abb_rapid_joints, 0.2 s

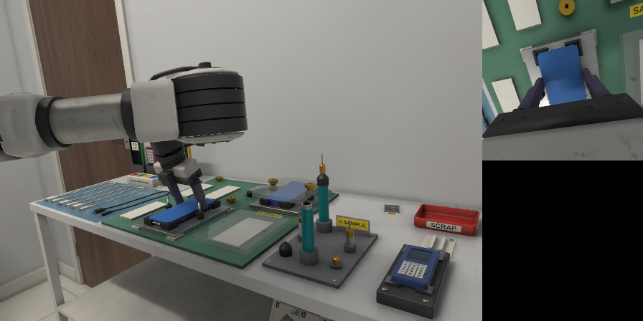R joints 72 92 -96 131 70 -77 -109, 672 -57 895, 32 -5 -95, -16 -99 -1, 74. Torso joints 657. Base. Camera 11 -576 1169, 86 47 -21, 46 -88 -8
MoveAbsJ [72.4,92.2,-96.4,130.6,69.8,-76.5,-109.3], vmax, fine, tool0;
g_MoveTo 74.1;
Set_torso [657.0];
Set_base [0.0,0.0,0.0];

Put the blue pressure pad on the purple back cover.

MoveAbsJ [72.1,92.3,-96.5,130.3,70.1,-76.8,-109.4], vmax, fine, tool0;
g_MoveTo 89.2;
